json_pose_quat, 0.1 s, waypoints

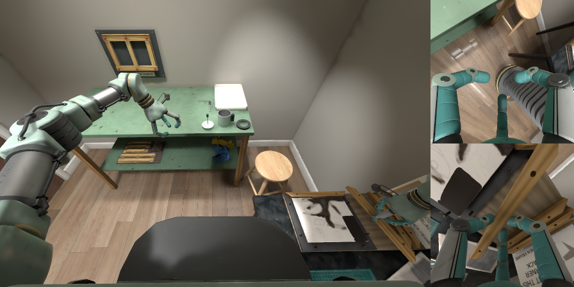R 291 -650 820, 0 0 -100, 25 -97 0, 23, tips 0 -24 147, 13 10 146, -14 10 146. L 630 195 975, -1 -42 -91, -1 -91 42, 46, tips 0 31 133, 27 -16 133, -27 -15 133. Base. Head 0 47. Camera 106 -3 1449, 68 0 -74, -1 -100 0
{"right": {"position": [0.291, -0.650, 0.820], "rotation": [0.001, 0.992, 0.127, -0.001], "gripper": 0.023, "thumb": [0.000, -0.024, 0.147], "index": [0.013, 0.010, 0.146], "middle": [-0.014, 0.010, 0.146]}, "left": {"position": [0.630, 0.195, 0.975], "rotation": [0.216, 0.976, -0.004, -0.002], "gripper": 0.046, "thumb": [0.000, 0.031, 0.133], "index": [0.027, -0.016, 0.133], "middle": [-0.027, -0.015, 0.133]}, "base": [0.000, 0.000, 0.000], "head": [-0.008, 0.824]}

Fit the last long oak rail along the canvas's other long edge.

{"right": {"position": [0.254, -0.543, 0.826], "rotation": [-0.001, 0.885, 0.465, 0.000], "gripper": 0.007, "thumb": [0.000, -0.017, 0.144], "index": [0.009, 0.006, 0.144], "middle": [-0.010, 0.006, 0.144]}, "left": {"position": [0.630, 0.196, 0.975], "rotation": [0.218, 0.976, -0.006, -0.003], "index": [0.027, -0.015, 0.133], "middle": [-0.026, -0.015, 0.133]}, "head": [-0.025, 0.824]}
